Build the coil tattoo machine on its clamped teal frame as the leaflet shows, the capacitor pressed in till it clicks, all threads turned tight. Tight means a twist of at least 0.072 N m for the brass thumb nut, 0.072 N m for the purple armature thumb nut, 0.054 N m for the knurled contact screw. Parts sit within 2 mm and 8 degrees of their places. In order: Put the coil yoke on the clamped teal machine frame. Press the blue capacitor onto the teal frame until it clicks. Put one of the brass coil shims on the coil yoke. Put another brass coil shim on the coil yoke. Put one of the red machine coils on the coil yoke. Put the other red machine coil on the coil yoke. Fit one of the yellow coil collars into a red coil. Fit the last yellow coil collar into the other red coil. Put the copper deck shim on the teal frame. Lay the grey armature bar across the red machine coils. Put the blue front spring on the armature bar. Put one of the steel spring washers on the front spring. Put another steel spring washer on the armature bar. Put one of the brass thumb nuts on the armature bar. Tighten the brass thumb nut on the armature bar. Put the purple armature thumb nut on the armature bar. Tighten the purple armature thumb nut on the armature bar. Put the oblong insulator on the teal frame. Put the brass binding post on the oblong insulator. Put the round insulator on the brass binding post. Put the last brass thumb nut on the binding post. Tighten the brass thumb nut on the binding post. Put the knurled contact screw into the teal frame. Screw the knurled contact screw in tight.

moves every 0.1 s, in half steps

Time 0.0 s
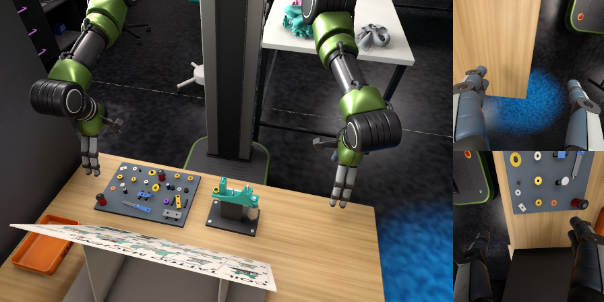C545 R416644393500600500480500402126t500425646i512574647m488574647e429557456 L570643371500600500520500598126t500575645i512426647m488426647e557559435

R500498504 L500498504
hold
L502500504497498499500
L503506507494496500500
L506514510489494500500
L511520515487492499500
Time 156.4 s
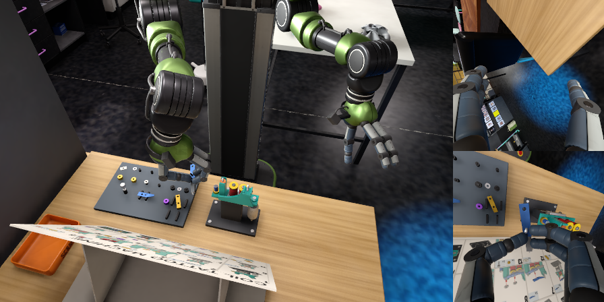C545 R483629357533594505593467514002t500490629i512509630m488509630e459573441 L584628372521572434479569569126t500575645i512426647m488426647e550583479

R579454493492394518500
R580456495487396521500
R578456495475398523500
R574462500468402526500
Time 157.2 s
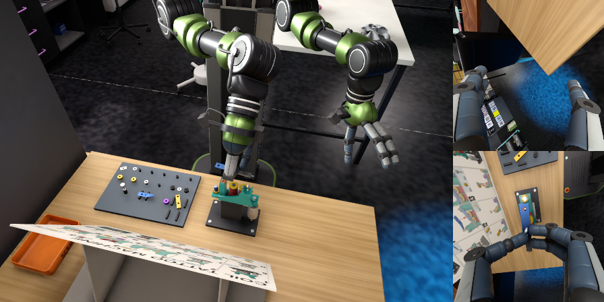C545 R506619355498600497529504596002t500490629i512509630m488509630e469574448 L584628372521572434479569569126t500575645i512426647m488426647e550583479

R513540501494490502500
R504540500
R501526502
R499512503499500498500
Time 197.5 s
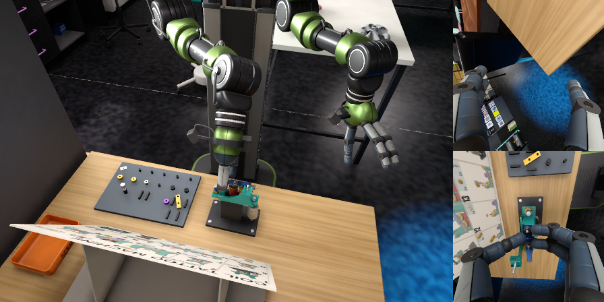C545 R499629357498600495517505598007t500487630i512512631m488511630e464577453 L584628372521572434479569569126t500575645i512426647m488426647e550583479

R499488503i500499499
R499484503
hold
hold
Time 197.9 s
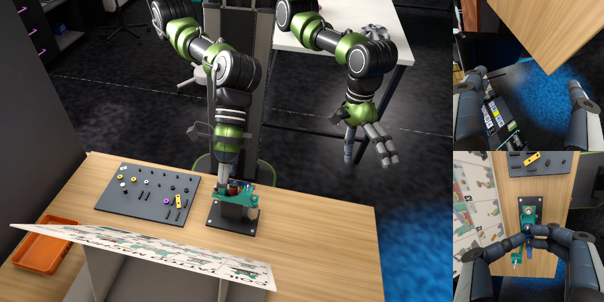C545 R500627357498600495517505598007t500487630i512512630m488511630e464577453 L584628372521572434479569569126t500575645i512426647m488426647e550583479

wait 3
Rt500498503i500502503m500503503
Rt500484512i500515512m500516512
Rt500461518i500538518m500538518
Rt500447514i500551514m500552514
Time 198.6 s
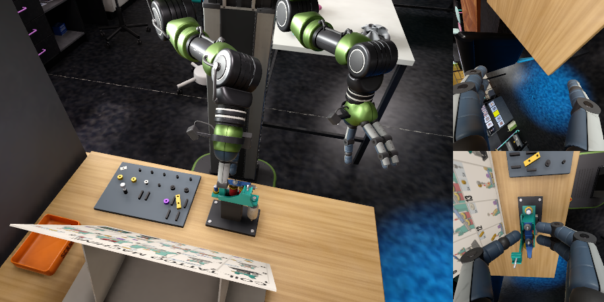C545 R500627357498600495517505598037t500472641i512526642m488526642e464577453 L584628372521572434479569569126t500575645i512426647m488426647e550583479

Rt500454505i500547505m500547505
hold
Rt500488497i500514497m500513497
Rm500505498
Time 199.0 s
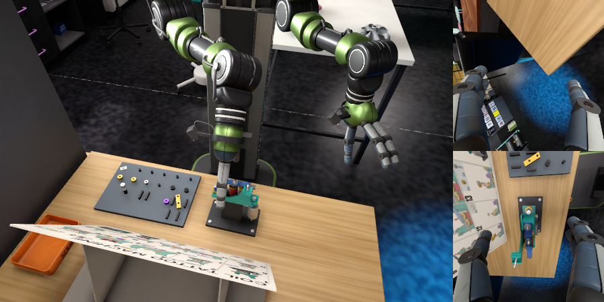C545 R500627357498600495517505598126t500427647i512572648m488572648e464577453 L584628372521572434479569569126t500575645i512426647m488426647e550583479

hold
R489500505t500507500i500493500m500493500
R472506512499502498500t500511500i500488500m500488500
R458510518501504497500t500511500i500489500m500488500
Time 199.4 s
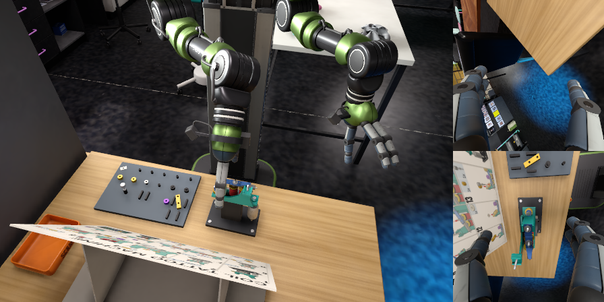C545 R499627357498600495517505598123t500429646i512570647m488569647e463578454 L584628372521572434479569569126t500575645i512426647m488426647e550583479

R448514522502504499500t500510499i500490499m500490499
R446514521502504499500t500510499i500490499m500489499
R444516521502504499500t500511500i500489500m500489500
R444516521502504499500t500512500i500488500m500488500
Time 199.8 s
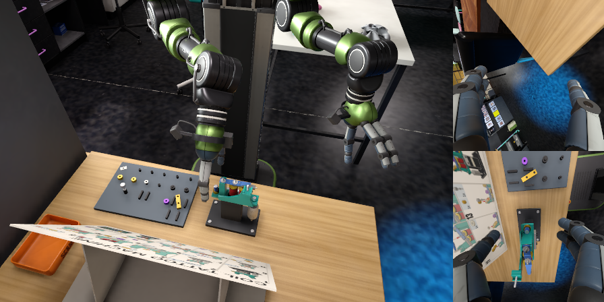C545 R489629360499600496519504598092t500445645i512554646m488553646e459580458 L584628372521572434479569569126t500575645i512426647m488426647e550583479

R445516523502504499500t500512500i500488500m500487500
R446514522502504499500t500511500i500488500m500488500
R446514521502504499500t500512500i500488500m500488500
R446514521502504499500t500512500i500488500m500488500
